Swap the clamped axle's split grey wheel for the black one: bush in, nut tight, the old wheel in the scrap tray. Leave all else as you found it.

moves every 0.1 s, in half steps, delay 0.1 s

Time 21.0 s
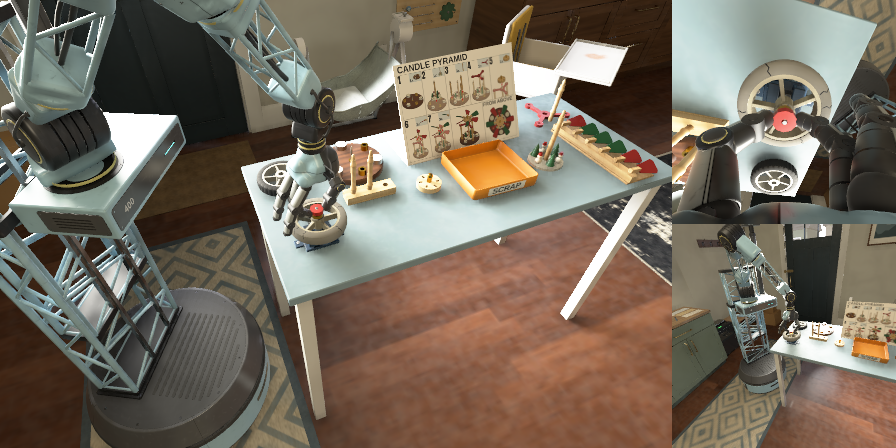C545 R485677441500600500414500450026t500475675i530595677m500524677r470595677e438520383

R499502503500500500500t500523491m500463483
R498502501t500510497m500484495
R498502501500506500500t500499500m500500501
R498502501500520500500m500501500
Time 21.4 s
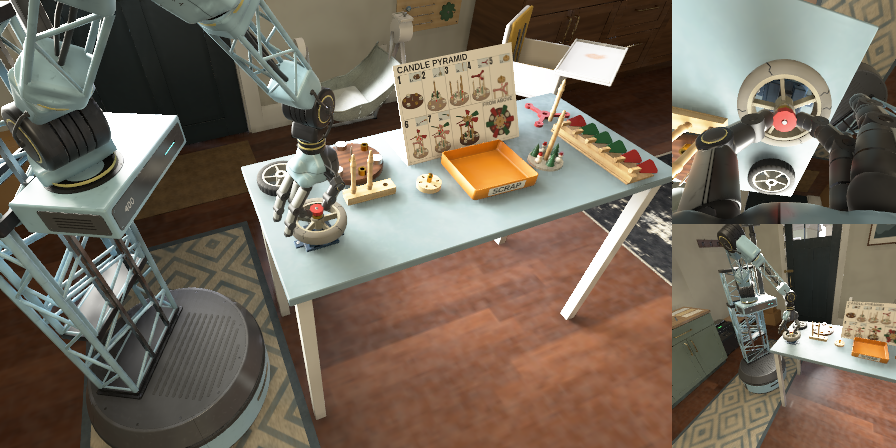C545 R485677441500600500414500448027t500474675i530595677m500525677r470595677e438520383

R498502501500552500500
R498504501500580500500t500500499m500500499
R500502500500594500500t500498500m500501500
R500502500500598500500t500494500i500507497m500505500r500507497
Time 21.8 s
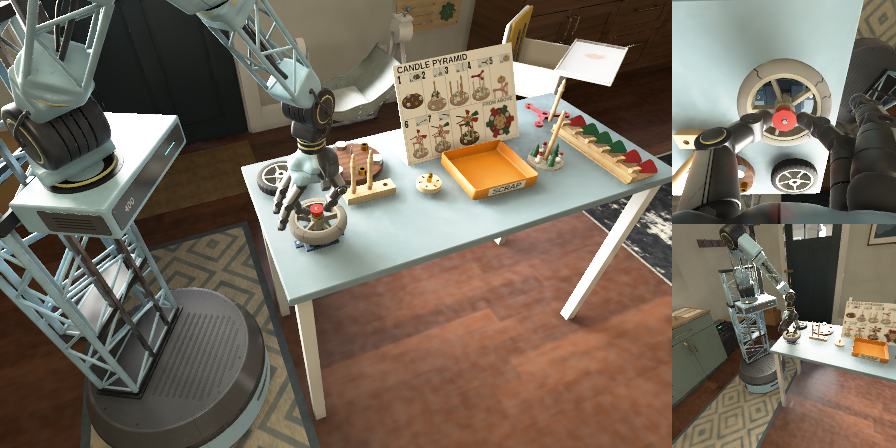C545 R485677441500600500402500481031t500472675i530595677m500527677r470595677e438517389

R500500500500600500500t500493500i500517491m500506500r500517491
R498502501500600500500t500495501i500521487r500521487
R499502498498602501500i500519487r500519487
R499502498498604501500i500512491m500500501r500512491
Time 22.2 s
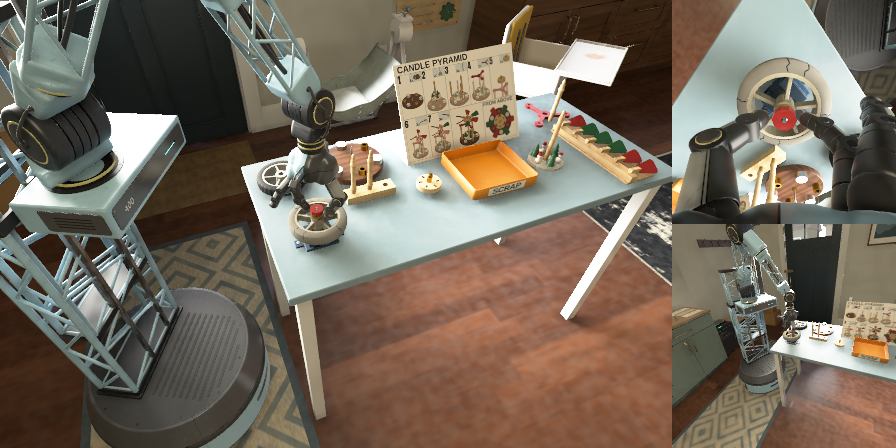C545 R485677441500600501415500553042t500467675i530609669m500532678r470609669e436512400

R500500500499606498500i500509493r500509493
R500500500499606498500i500506495r500506495
R500500500500608500500
R500502500501608502500
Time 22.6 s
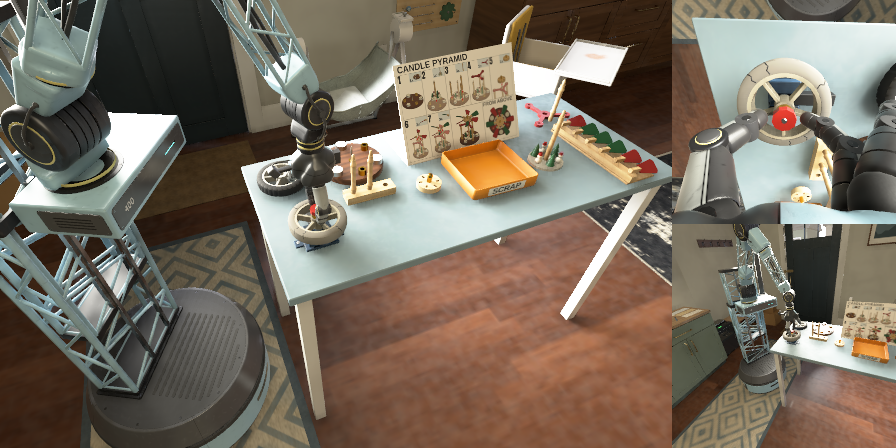C545 R485677441501600500478500598044t500466676i530623658m500533678r470623658e435508412

R500502500500610500500
R500502500498612501500
R498502501498612501500
R500502500500612500500
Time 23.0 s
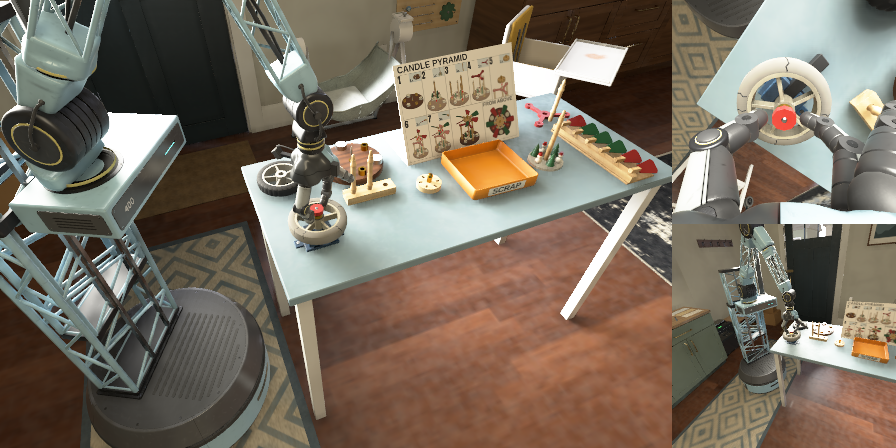C545 R485677441500600500557500582043t500466676i530624657m500532678r470624657e434506422

R500502500500614500500
R500502500500616500500
R500502500498618501500
R498500501498618501500
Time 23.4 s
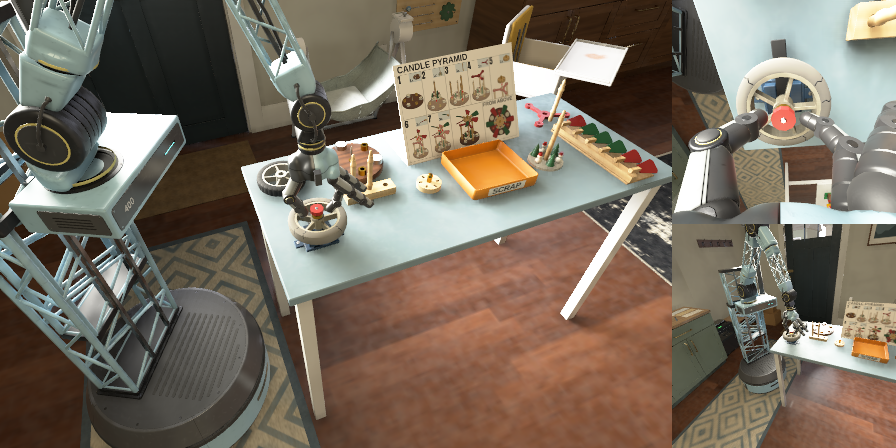C545 R485677441500600501600500510043t500466676i530624657m500532678r470624657e433505433

R498500501499614498500
R500502500499612498500
R500502500500612500500
R500502500498612501500
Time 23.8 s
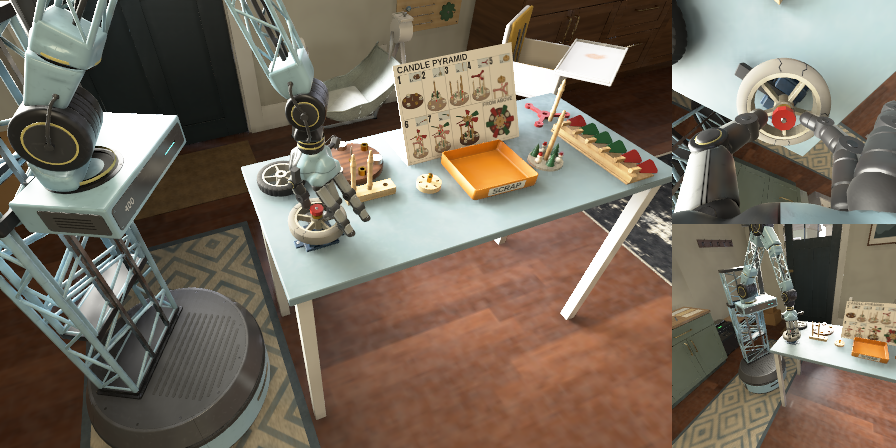C545 R485677441500600501571500430043t500466676i530624657m500532678r470624657e432505444

R500502500498612501500
R500502500500610500500
R500504500499608498500
R500504500497608499500
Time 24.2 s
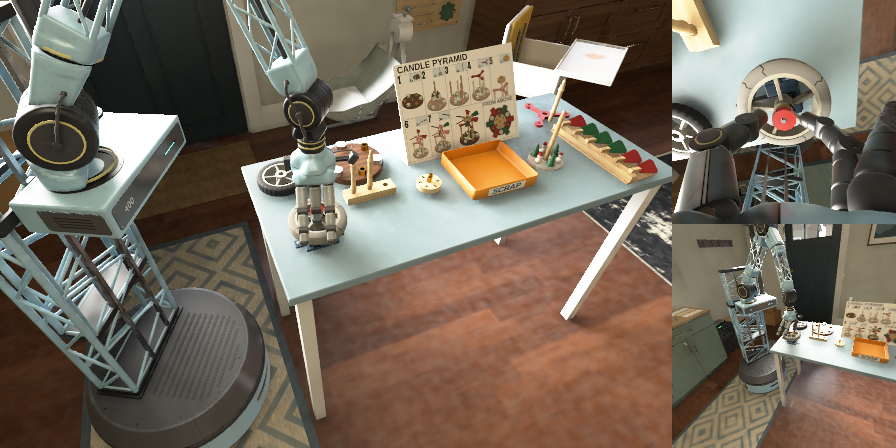C545 R485677441500600501495501400043t500466676i530624657m500532678r470624657e431507454

R500502500498606501500
R500502500500604500500
R499502498500602500500
R500502500498602501500
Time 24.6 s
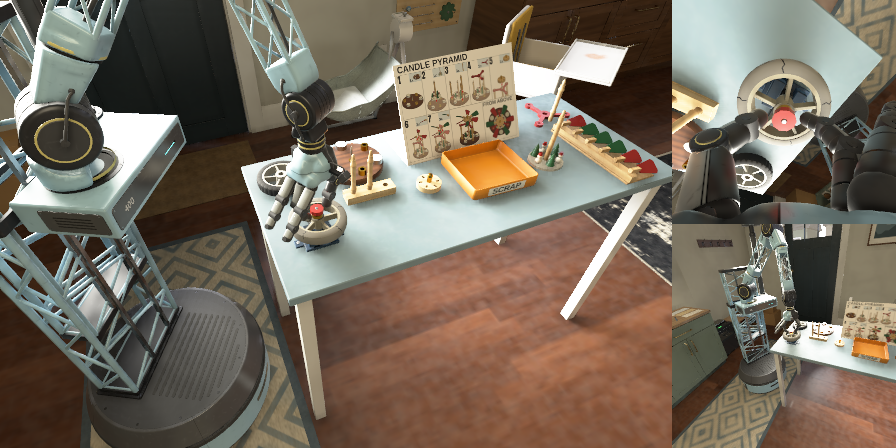C545 R485677441500600501425501434043t500466676i530624657m500532678r470624657e430510466

R500502500498598501500t500502500m500497499
R500502500499586498500t500505500m500494499
R499504498500568500500t500509500m500494500
R502504499500536500500t500505500
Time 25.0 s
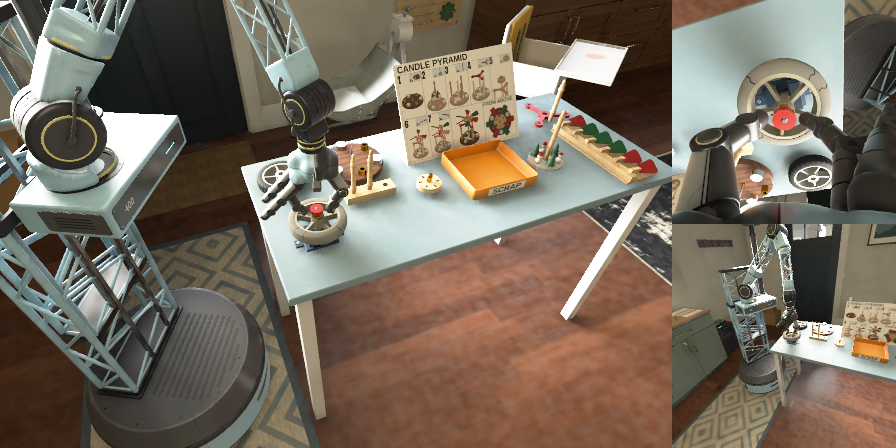C545 R485677441500600500400500500039t500467676i530624657m500530678r470624657e429514477

R500504500498506501500t500505500m500496500
Rt500500501m500499500
R500502500500484500500t500511496i500498501m500481493r500498501
R500502500500450500500t500523491i500495505m500466485r500495505
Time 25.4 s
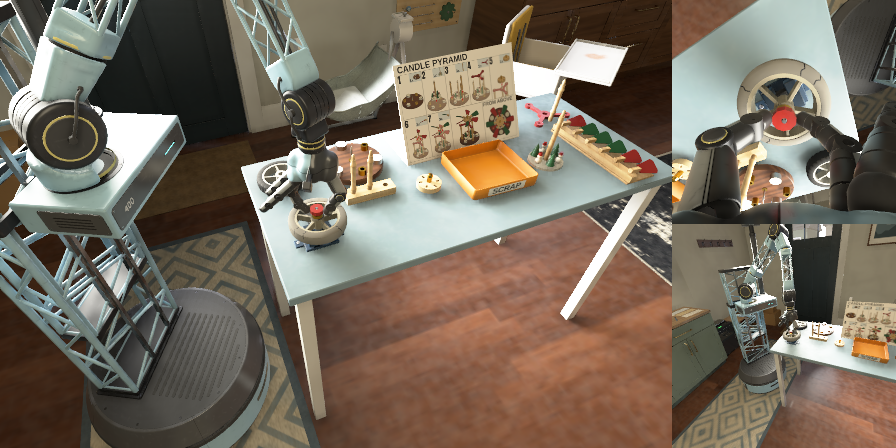C545 R485677441500600500401500515031t500472676i530624657m500527678r470624657e429515480

R499502498500416500500t500527488i500493506m500460480r500493506
R500500500500400500500i500492506m500462482r500492506
R500500500502396499500i500492506r500492506
R501500497503396501500t500525490i500492506m500463483r500492506
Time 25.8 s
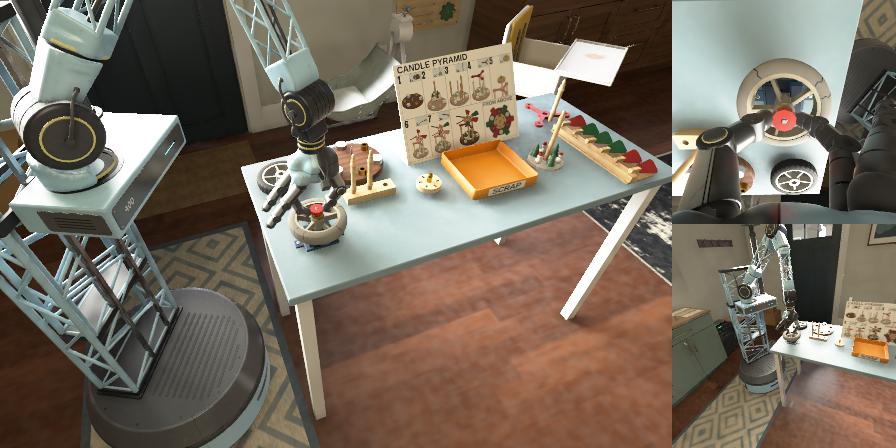C545 R485677441500600500407500463026t500474675i530618663m500524677r470618663e429512472

R501500497500396500500i500492505r500492505
R500500500500396500500t500524490i500492505m500464483r500492505
R500500500502394499500i500492505r500492505
R501500497503390501500i500492505r500492505
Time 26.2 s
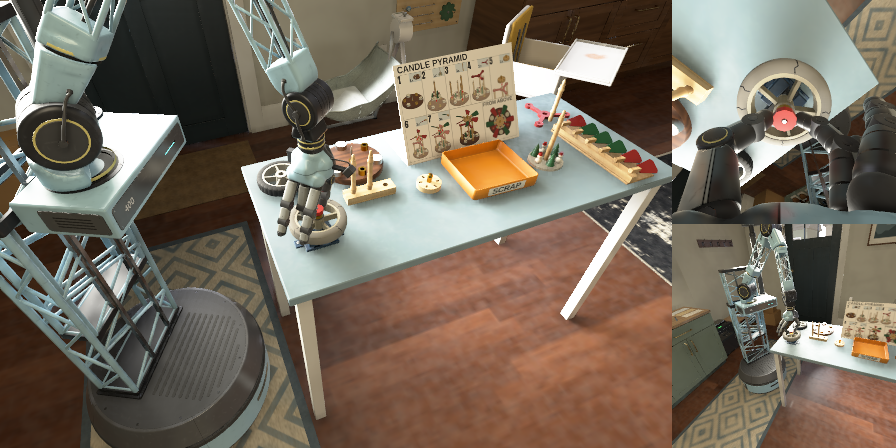C545 R485677441500600500460500408026t500475675i530607670m500524677r470607670e430508460

R501500497500388500500
R502500499500386500500
R501500497502386499500
R501500497503386501500
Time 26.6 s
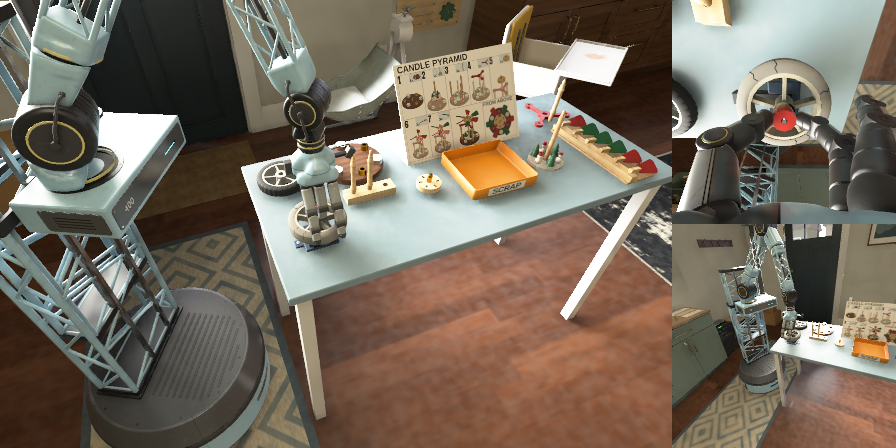C545 R485677441500600499542499409026t500474675i530600675m500524677r470600675e431506449

R502500499501386502500
R502500499500386500500
R502500499502386499500
R502500499501384502500
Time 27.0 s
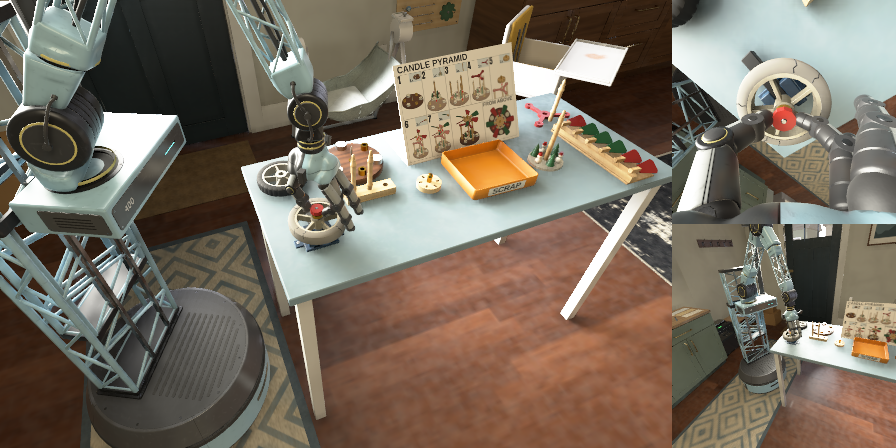C545 R485677441500600500596500472026t500474675i530599675m500524677r470599675e432505439

R502500499501384502500
R502500499501386502500
R502500499500386500500
R502500499500386500500
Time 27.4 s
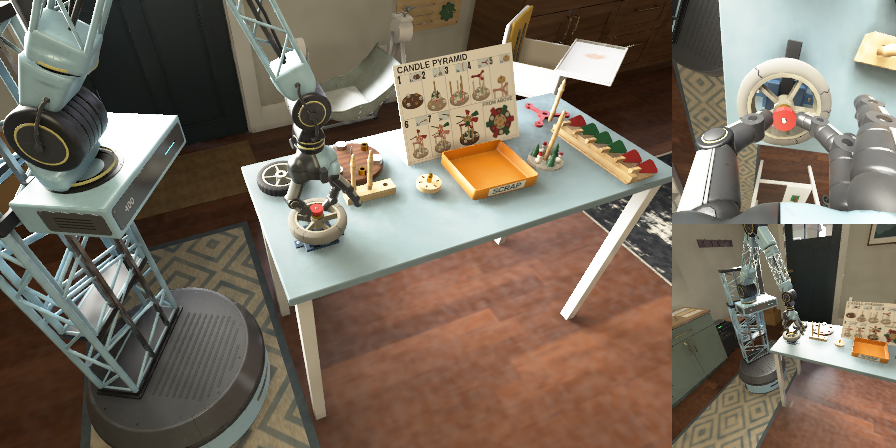C545 R485677441500600500589500546026t500474675i530599675m500524677r470599675e433505428

R500500500501386502500
R500500500501386502500
R500500500500388500500
R500500500500392500500
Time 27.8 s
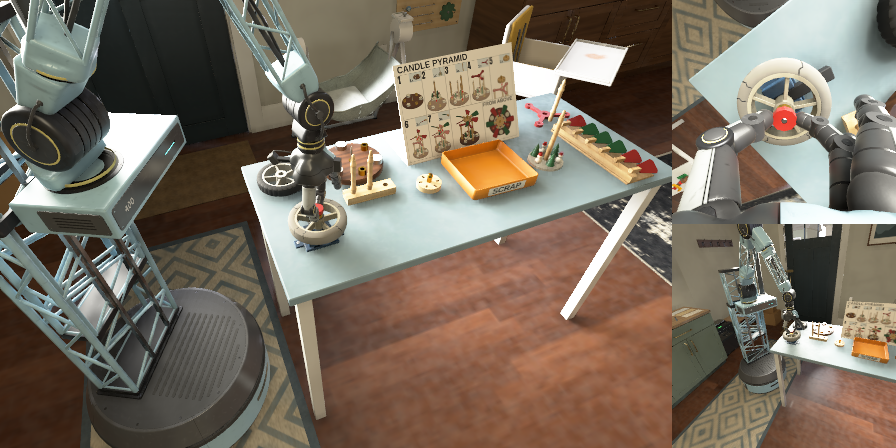C545 R485677441500600500513500599026t500474675i530599675m500524677r470599675e434507416

R500500500500394500500
R500500500500394500500
R500500500500396500500
R500500500500396500500
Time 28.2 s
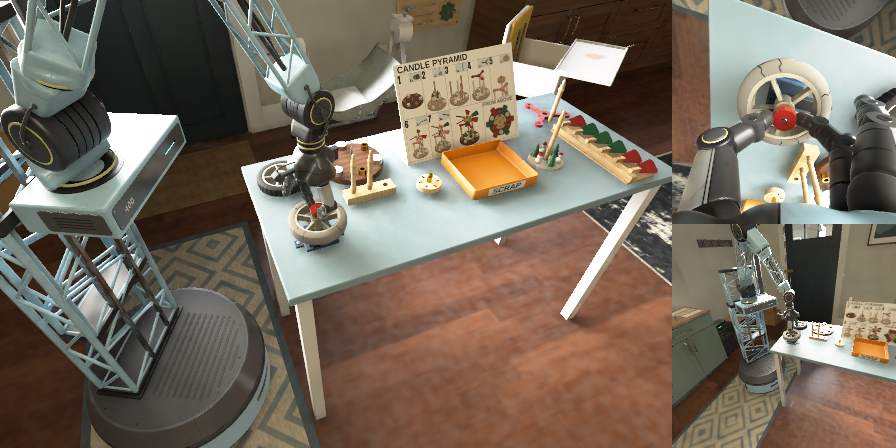C545 R485677441500600500437500578026t500474675i530599675m500524677r470599675e435510405

R500500500500398500500
R500500500500400500500
R500500500500422500500
R500500500500462500500
